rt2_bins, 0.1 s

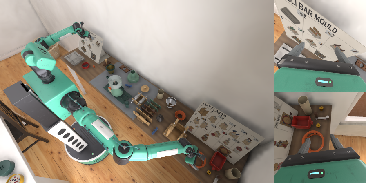R 393 -1007 134, 15 -63 -76, -97 -24 1, 72. L 655 517 257, 47 21 -86, 42 -91 1, 110. Base. Camera 17 -826 1158, 42 40 -81, 68 -73 -1

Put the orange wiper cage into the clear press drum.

0 128 128 121 129 128 128 160 128 128 128 128 128 128 0 128 128 128
